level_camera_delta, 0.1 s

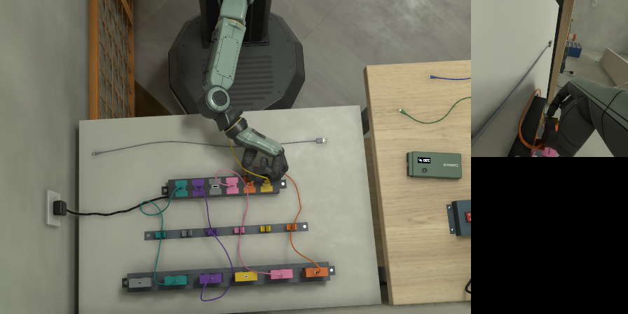R 90 1374 206, 8 46 -89, 99 -11 3, 0, tips 20 41 129, 25 68 132, 8 54 76, -14 52 68. Base. Camera 2269, 0 98 20, 100 0 0

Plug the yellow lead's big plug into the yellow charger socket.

R500496499500500500499t503509496i501491495m500500500r500500499 B500500500
